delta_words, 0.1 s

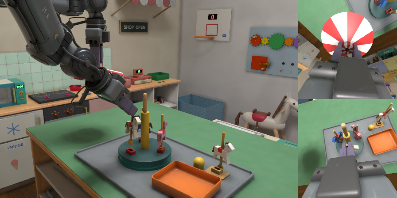R -49 225 695, 55 70 45, 64 -1 -77, 5. L -182 124 904, 0 100 0, -4 0 -100, 35. Base. Camera 398, 0 27 96, 100 -1 0

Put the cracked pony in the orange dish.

R left 1 near 2 tipnear 1 ccw 1 tipright 1 close 5 L right 0 close 14 B500500500
